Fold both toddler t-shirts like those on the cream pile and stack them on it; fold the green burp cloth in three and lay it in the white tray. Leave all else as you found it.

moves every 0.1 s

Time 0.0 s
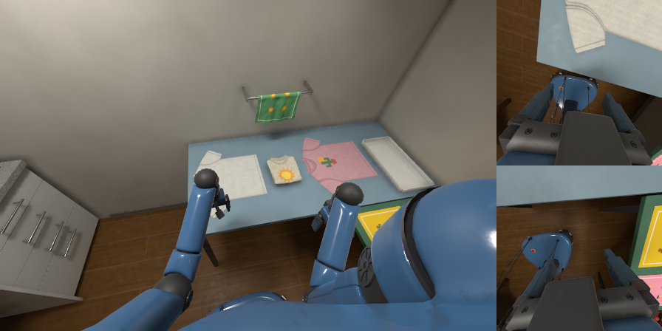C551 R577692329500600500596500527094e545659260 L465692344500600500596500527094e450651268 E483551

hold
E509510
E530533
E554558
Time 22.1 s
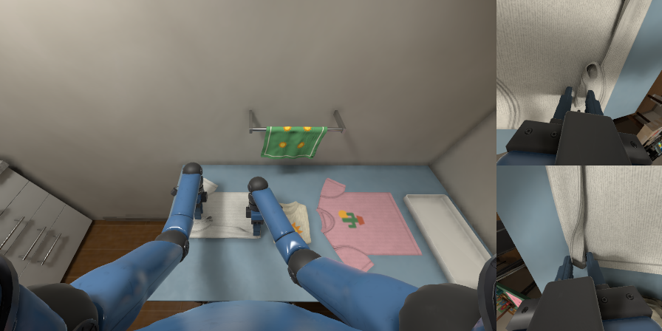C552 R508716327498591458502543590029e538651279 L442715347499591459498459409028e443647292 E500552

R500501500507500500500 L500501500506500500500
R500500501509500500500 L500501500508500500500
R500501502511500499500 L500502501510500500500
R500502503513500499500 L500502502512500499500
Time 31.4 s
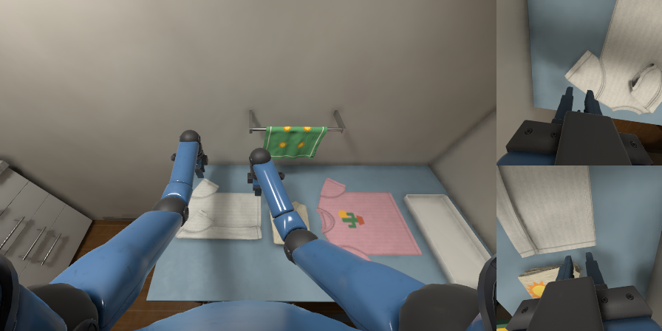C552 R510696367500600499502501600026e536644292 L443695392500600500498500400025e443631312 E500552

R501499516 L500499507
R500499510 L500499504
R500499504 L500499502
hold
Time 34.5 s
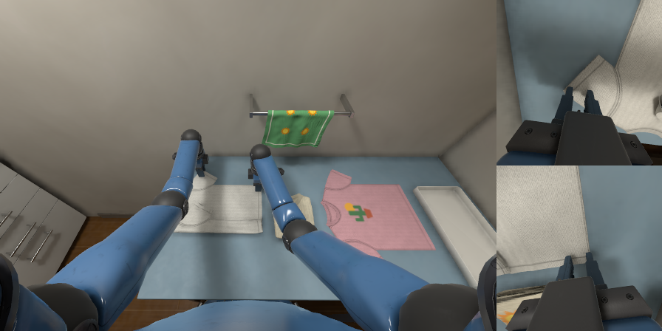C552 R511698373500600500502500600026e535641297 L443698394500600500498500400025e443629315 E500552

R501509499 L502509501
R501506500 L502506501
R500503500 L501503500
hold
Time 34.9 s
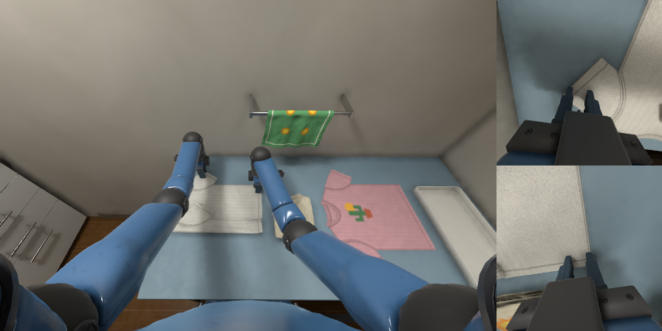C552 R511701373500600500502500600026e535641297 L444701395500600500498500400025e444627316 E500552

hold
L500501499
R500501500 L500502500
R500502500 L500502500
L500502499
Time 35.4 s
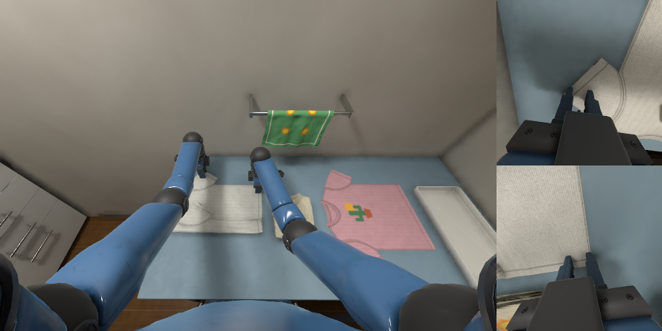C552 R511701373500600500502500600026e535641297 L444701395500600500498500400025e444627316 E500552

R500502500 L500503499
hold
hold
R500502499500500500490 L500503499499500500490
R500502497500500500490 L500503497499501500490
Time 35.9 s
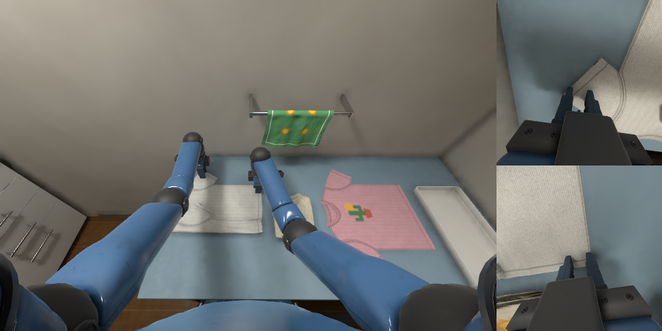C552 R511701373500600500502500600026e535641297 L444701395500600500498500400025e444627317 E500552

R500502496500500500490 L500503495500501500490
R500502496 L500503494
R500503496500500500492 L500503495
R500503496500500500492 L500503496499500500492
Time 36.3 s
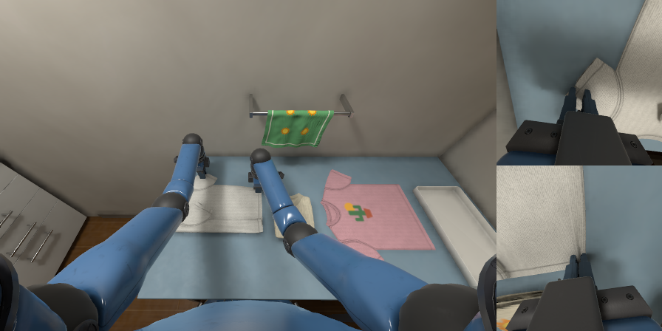C552 R511701371500600500502500600006e535642295 L444701393500600501497501400015e444630314 E500552

R500503497 L500503496499500500492
R500503498499500500495 L500503497499499500492
L500504498499499500493
hold
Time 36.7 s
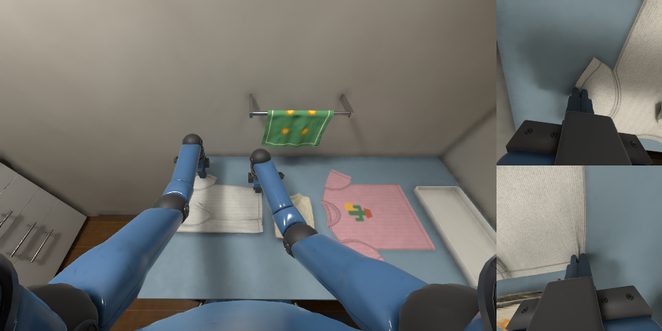C552 R511701371500600500502500600004e535643295 L444701393500600500498500400004e444631314 E500552

L500503499
hold
L500503500500500500495
hold
R500504499
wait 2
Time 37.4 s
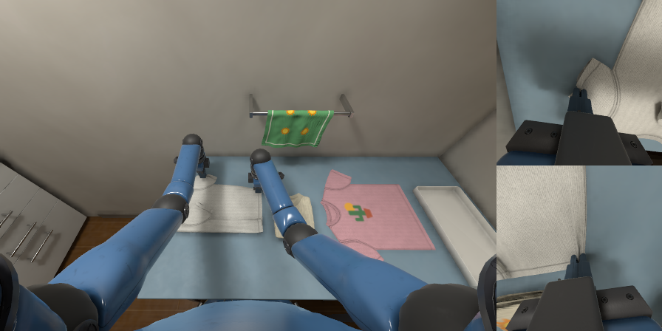C552 R511701371500600500502500600004e535643295 L444701393500600501498501400002e444631313 E500552

R500503499 L499501499
R500502499500500500500 L499498499
R500500499501501501500 L500494499501501500500
R500499499502501501500 L500489497
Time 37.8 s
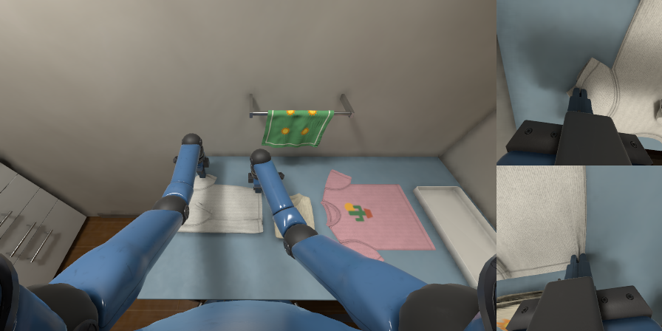C552 R511701370500600501503499600004e536643294 L444700392500600501497501400002e444632312 E500552

R500497498502500500500 L500485495502500500500
R500495498503500500500 L500482494
R500494498503500500500 L500483491502500500500
R500495498503500500500 L500483491503500500500
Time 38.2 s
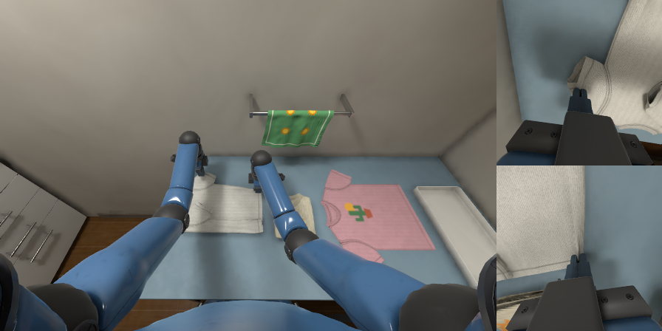C552 R511699369500600504503496600004e536645291 L444692389500600504497504400002e444637307 E500552

R500495498505500500500 L500484490505500500500
R500496497506500500500 L500484488506500499500
R500496496506500500500 L500485485506500499500
R500495496507500500500 L500486483506500500500
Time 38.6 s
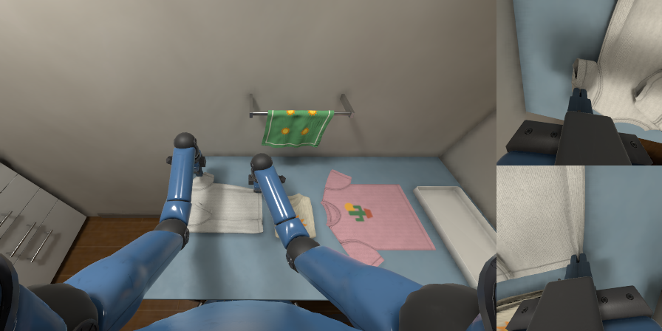C552 R511697368500599512503488599004e537648286 L444685384501599513497513401002e443643298 E500552

R500496496507500500500 L500488482506500500500
R500497496507500500500 L500490482506500500500
R500498496507500500500 L499493483507500500500
R500498495508500500500 L499494482508500500500
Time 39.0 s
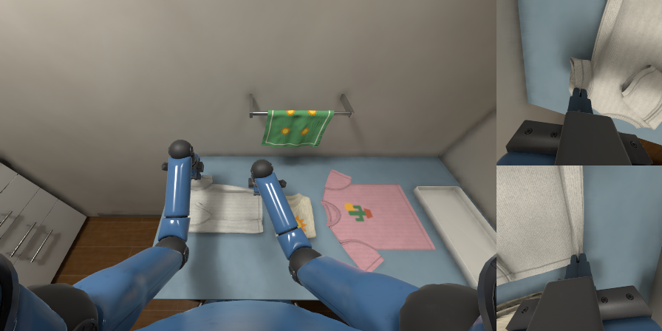C552 R511696366500597523503477597004e539651279 L443681376501597523497523403002e443650287 E500552

R500498495508500500500 L500495481508500500500
R500498495508500500500 L500496480508500500500
R500498495508500500500 L500497480508500500500
R500499495508500500500 L500497481508500500500
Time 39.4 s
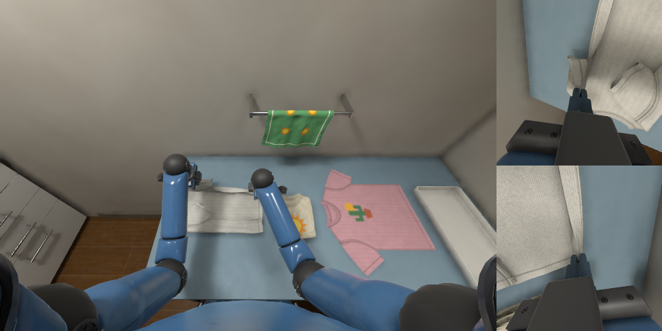C552 R511695364500594535503465594004e541654271 L443679367501594535497535406002e443655273 E500552

R500500495508500500500 L500499481507500500500
R500500495508500500500 L500501480507500500500
R500500495508500500500 L500504480507500500500
R500501494507500500500 L500507480507500500500
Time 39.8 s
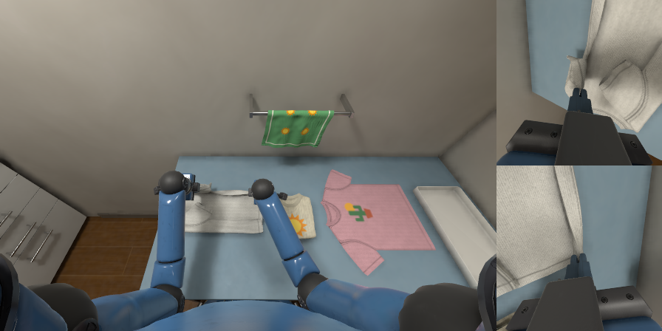C552 R511695362500589546503454589004e543657263 L443679359501589545497545411002e443658258 E500552

R500501494507500500500 L500508480507500500500
R500501495507500499500 L500509480507500500500
R500502496507500500500 L500510481507500500500
R500502496507500500500 L500511482507500500500
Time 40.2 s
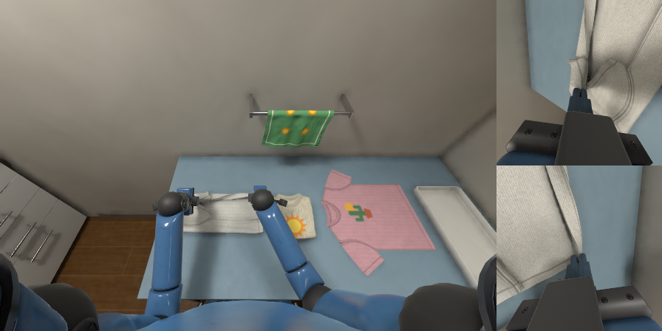C552 R511696360501584555502445584004e546658257 L443683350502584554498554416002e444659242 E500552

R500502496506500500500 L500513484506500500500
R500503496506500500500 L500514485506500500500
R500503497506500500500 L500515486505500500500
R500503497505500500500 L500516487505500500500
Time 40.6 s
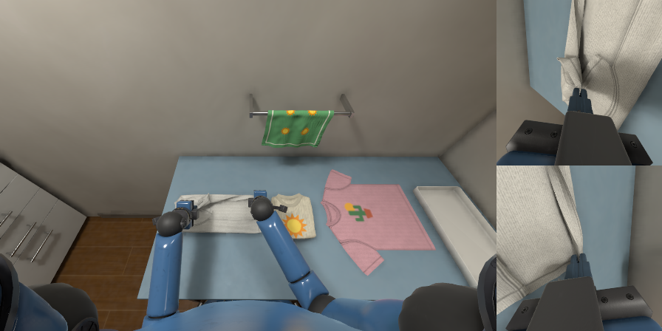C552 R511697358501578562502438578004e548659252 L443689343502579562498562421002e444657228 E500552

R500503498504500500500 L500516489505500500500
R500503498503500500500 L499514491504500500500
R500502498503500500500 L499510494
R500502499 L500507497501500500500
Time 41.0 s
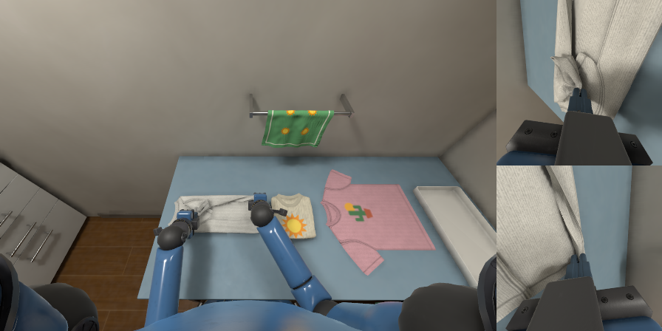C552 R511698357501575566502434575004e549659249 L442695339502575566498566425002e445655221 E500552

hold
L500501499
hold
hold
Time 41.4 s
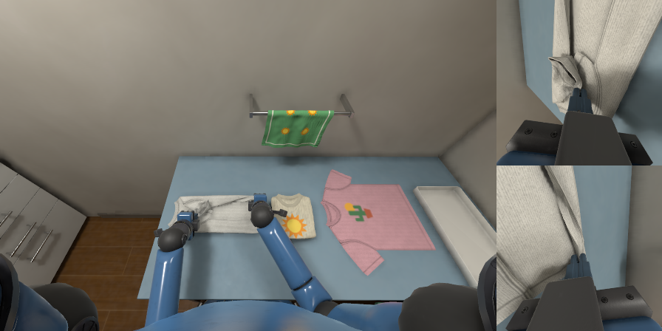C552 R511698357501575567502433575004e549659249 L442696339502575566498566425002e445655220 E500552

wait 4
R500499500500500500518 L500500500500500500520
hold
R500500500
hold
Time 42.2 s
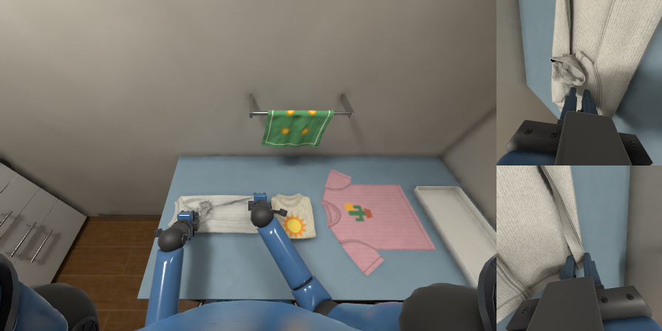C552 R511697358501574567502433574021e549659249 L442696339502575566498566425021e445655220 E500552

hold
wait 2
R500502498 L500499500
R500501497 L500498499
R501500497 L501498498501500500500
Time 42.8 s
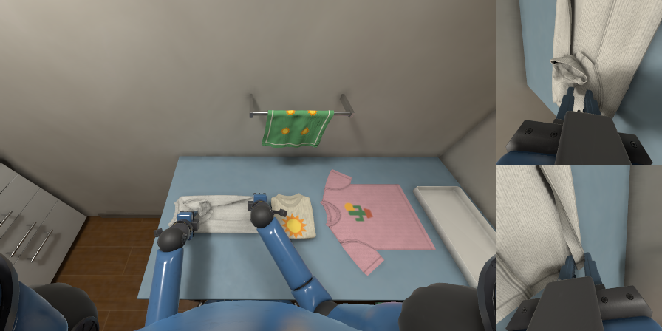C552 R511697357501574567502433574022e550659249 L442696338502575566498566425022e445655220 E500552

R501499496500500499500 L501498497
R500497495 L500497496
R500496494 L500496495
R500497494 L500496493
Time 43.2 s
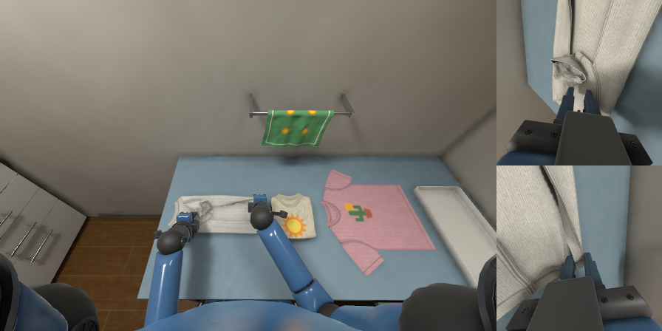C552 R511696355502574567502433574022e550659247 L443695337502574567498567426022e445654218 E500552

R500498492 L500497492
R500498491 L500497492
R500497491 L500496492
R500496491498500500500 L500495491499499500500
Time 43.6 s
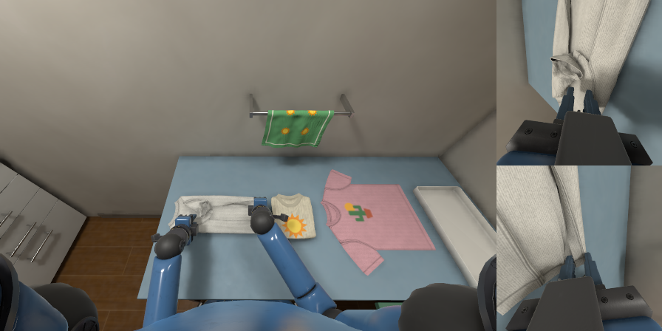C552 R511695351502574567502433574022e552659244 L443693333502574567498567426022e445653214 E500552

R500494491497500500500 L500495491497499500500
R500493490497500500500 L500493492497500500500
R499492491497500500500 L500493493497500500500
R500492493497500500500 L500493494497500500500
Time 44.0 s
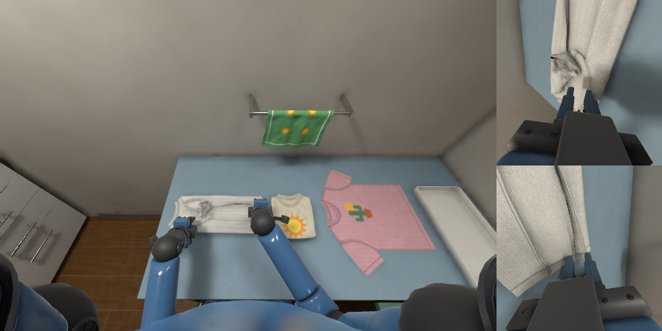C552 R511692347502577563502437577022e553659243 L442691329501577564498564423022e445652212 E500552

R500493495498500500500 L500495495
R500496496 L500496497499500500500
R500497498499500500500 L500498498
R500499499
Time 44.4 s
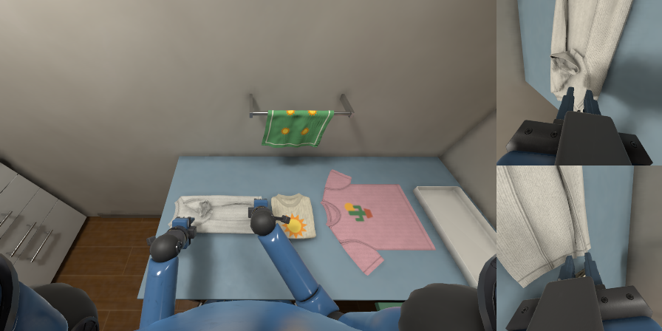C552 R511690345502579562502438579022e553659243 L442689328501578562498562422022e445652212 E500552

hold
R500500500
hold
L500499501499500500485
L501497503
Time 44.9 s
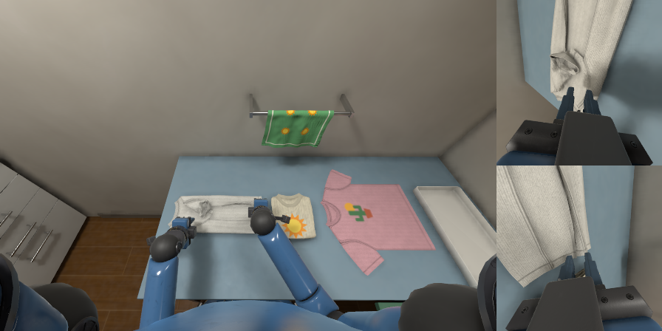C552 R511690345502579562502438579022e553659244 L442689328501579562498562421022e445652213 E500552

L503494506
L504491508499500500500
L505488511498500500500
L507487515498500500500
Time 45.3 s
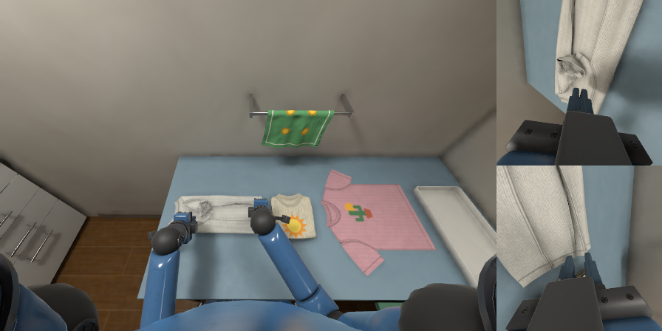C552 R511690345502579562502438579022e553659244 L444685331501580560498560420003e444654218 E500552

L507489517498500500500
L507491517498501499500
L507494517497501500500
L507498518497500500500
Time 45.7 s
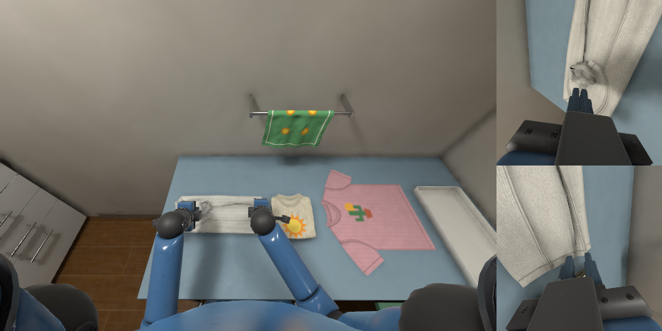C552 R511690345502579562502438579022e553659244 L447681339502582557498557418003e443657229 E500552

L507500520498500500500
L508501522497500500500
L508501522497500500500
L507502522497500500500
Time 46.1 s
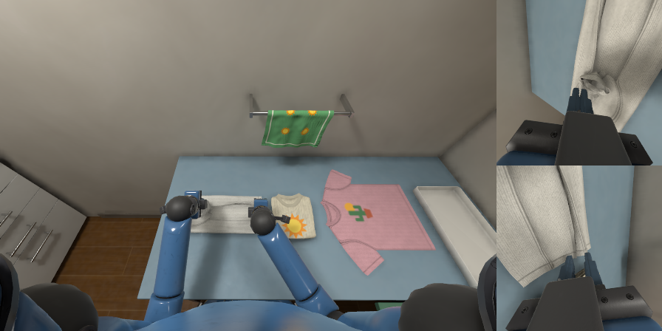C552 R511690345502579562502438579022e553659244 L451682348502584554498554416003e443659242 E500552

L507503522497500500500
L506503520498500500500
L505504516498500500500
L504507512
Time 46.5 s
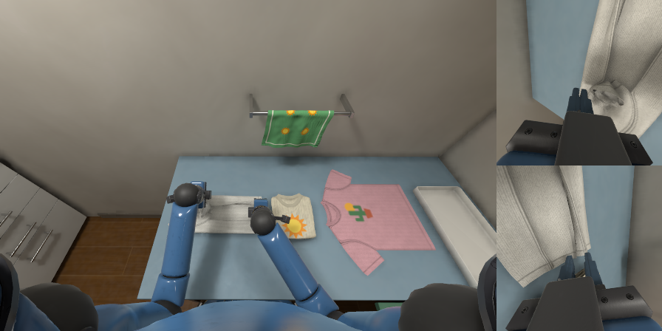C552 R511690345502579562502438579022e553659243 L454683357501586550498550414003e444659252 E500552

L503512510499500500500
L502519508
L502522507
L501520505
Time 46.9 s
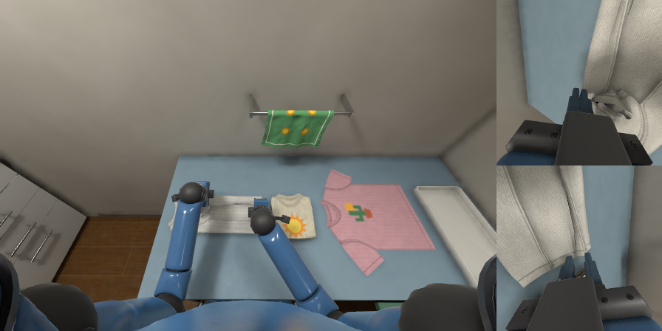C552 R511690345502579562502438579022e553659244 L455691361501587549498549413003e444658255 E500552

L501514499502500500500
L500507492503500500500
L499503484504500500500
L499501477504500500500
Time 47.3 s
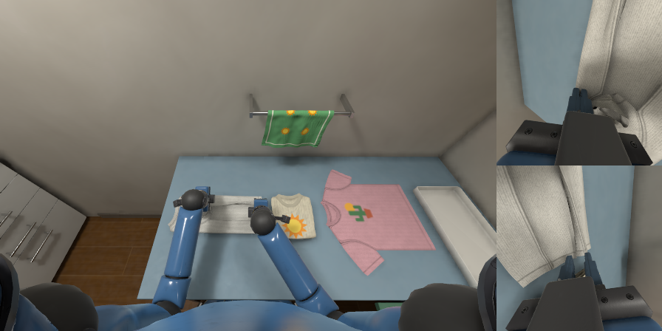C552 R511690345502579561502438579022e553659243 L455695358501585553498553415003e444659249 E500552

L499501474504500500500
L499500475504500500500
L498501476503500500500
L497501477502500500500
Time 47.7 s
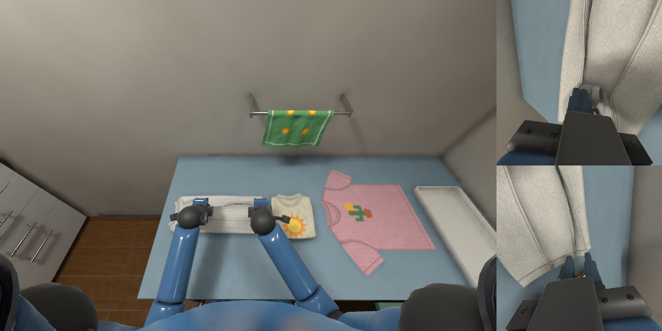C552 R511690345502579562502438579022e553659244 L454696347501582557498557418003e442658235 E500552

L496501477502500500500
L495501477502500500500
L494501479502500500500
L494500482502500499500
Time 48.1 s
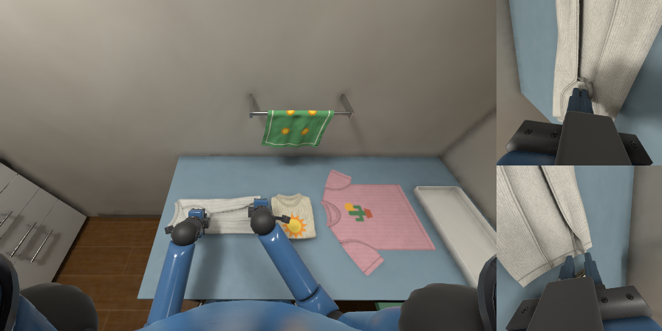C552 R511690345502579562502438579022e553659244 L452696337502580560498560420003e440655223 E500552

L494498484500500500500
L494494487495500500500
L495490490493500500500
L495486493493500500500
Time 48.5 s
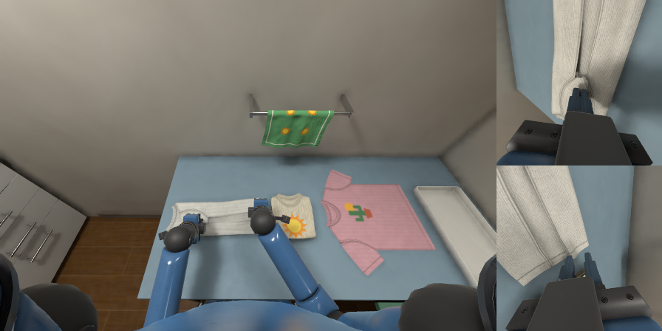C552 R511690345502579562502438579022e553659244 L449694331502583556498556417003e441654219 E500552

L496486495494500500500
L497490497495500500500
L498494498
hold
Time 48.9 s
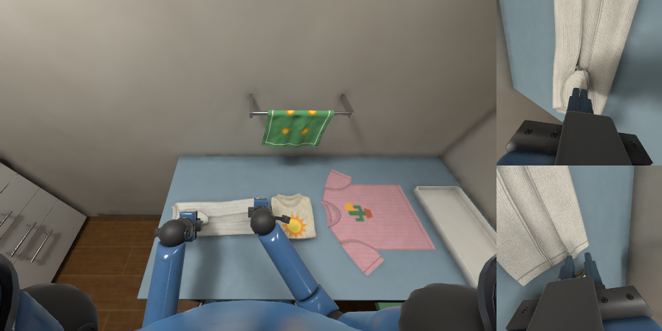C552 R511690345502579562502438579022e553659244 L448689329502587550498550413003e442655222 E500552

hold
hold
R499499499498500500540 L498499501498500500540
R498498499496500500540 L497497503496499500540
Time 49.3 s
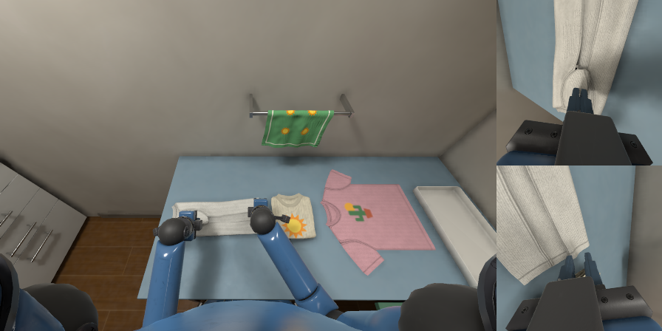C552 R510690345502580560502440580022e552659244 L447689330502588548498548412003e442656223 E500552

R498498498493499500540 L495496504494499500540
R497497497491499500540 L492495506492499500540
R496497497488499499540 L490495507490499500540
R496498496486498499540 L489496507488498500540
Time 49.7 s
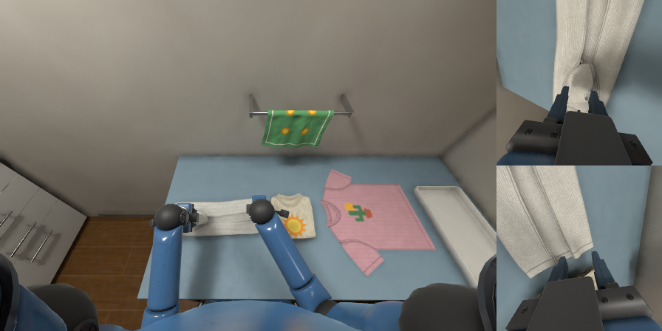C552 R509689344501588547500453588055e549659250 L444687332501593536500536407047e443658234 E500552

R496500496485498499540 L489498507487498500540
R496500496485499499532 L489498506487498500540
R496500496485499500500 L489499505487498499500
R496501496485498500500 L489500505488499499500
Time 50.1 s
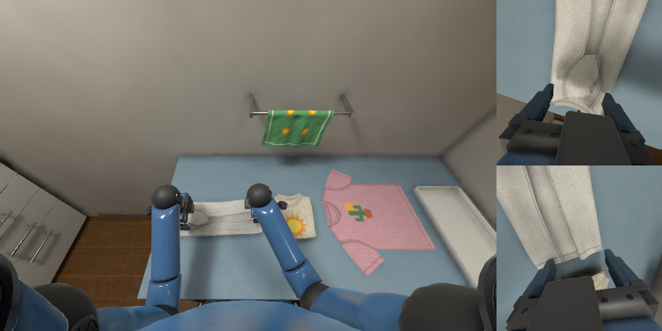C552 R507689342500597526498474597094e544657259 L439686335501598517503517402094e443659249 E500552

R496502496486499500500 L489503506490499500500
R496504497488500500500 L489507506492499501500
R496507497489500500500 L489511505492500500500
R497509498489500500500 L491514504493500500500
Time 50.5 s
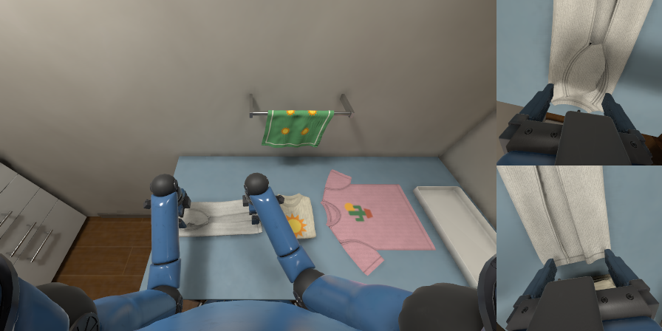C552 R505692341500600507497493600094e540655267 L434690338500600504503504400094e442658259 E500552

R498510499492500500500 L494515503495500500500
R499511499495500500500 L498515501497500500500
R500511499 L500513500498500500500
R500510499 L500511499
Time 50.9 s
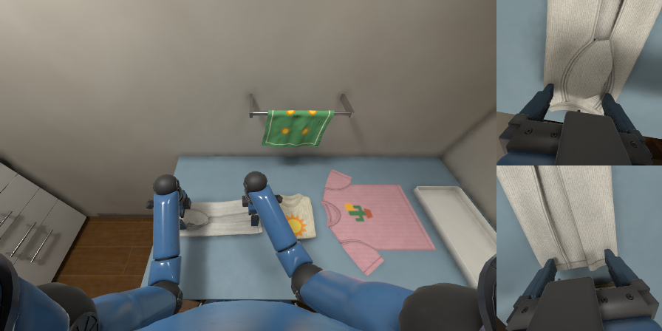C552 R505697340500600500497500600094e539655270 L433696338500600499503499400094e442658262 E500552

R500507499500500500500 L500508500
R500505500 L500506500
hold
hold
